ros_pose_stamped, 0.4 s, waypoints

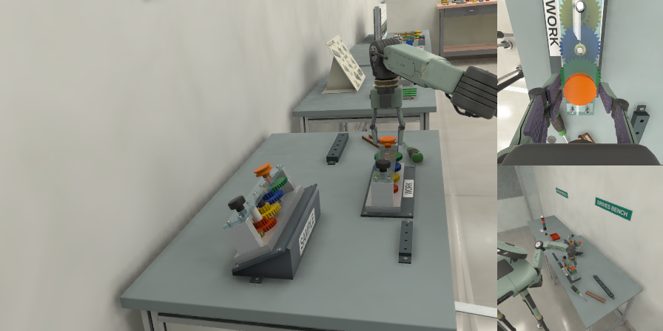R 589 -99 124, 0 1 -100, 96 -29 0, 57. Base. Camera 915 1337 568, 5 -95 -32, -99 -2 -11
pose: {position: {x: 0.5885, y: -0.0995, z: 0.1243}, orientation: {x: -0.802, y: -0.597, z: -0.001, w: 0.002}}
gripper: {position: 0.0569}
base: {forward: 0.0000, left: 0.0000, turn_left: 0.000}

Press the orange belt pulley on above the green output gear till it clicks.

pose: {position: {x: 0.5936, y: -0.1006, z: 0.1715}, orientation: {x: -0.802, y: -0.597, z: -0.001, w: 0.002}}
gripper: {position: 0.0699}
